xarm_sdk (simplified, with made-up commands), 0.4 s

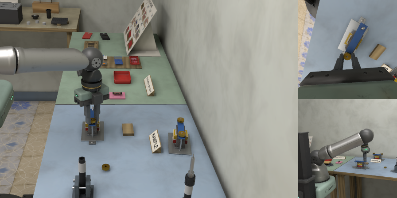R 488 -208 82, 0 0 -100, 85 53 0, 23. Base. Camera 521 -1329 746, 13 88 -46, 99 -11 6
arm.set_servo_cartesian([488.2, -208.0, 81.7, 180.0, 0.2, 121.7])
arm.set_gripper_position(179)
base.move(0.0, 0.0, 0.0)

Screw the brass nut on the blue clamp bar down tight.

arm.set_servo_cartesian([488.2, -207.9, 81.6, 179.9, 0.0, 76.4])
arm.set_gripper_position(0)
base.move(0.0, -0.1, 0.0)
